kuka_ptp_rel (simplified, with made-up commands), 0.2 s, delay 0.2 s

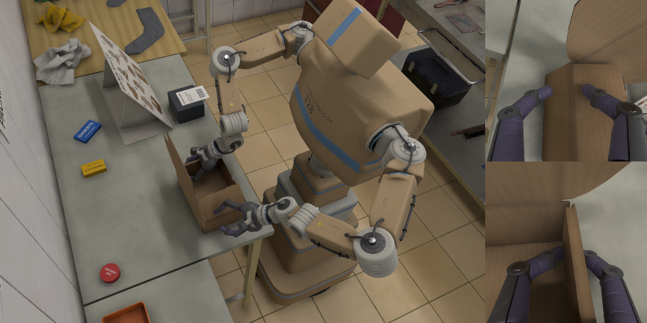R joints 92 2 -117 88 -68 -44 -86, 527 -118 17, 70 -10 -70, -11 -99 4, 4, tips 0 -9 145, 0 11 146. L joints 90 46 -115 117 -10 -34 -117, 495 130 87, 66 -50 -56, 3 -73 68, 38, tips 0 29 146, 0 -26 146. Torso joints 481. Base. Camera 728 680 1189, -28 -53 -80, -91 42 5

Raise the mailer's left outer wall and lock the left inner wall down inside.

R: PTP_REL {A1 0.00, A2 -0.08, A3 0.02, A4 -0.06, A5 -0.07, A6 0.02, A7 0.03}
R: GRIP(0.4)
L: PTP_REL {A1 2.35, A2 -7.94, A3 0.78, A4 -1.88, A5 -13.56, A6 -4.22, A7 9.31}
L: GRIP(37.1)
L: SET_thumb({thumb_x 0.0, thumb_y -1.3, thumb_z -0.5})
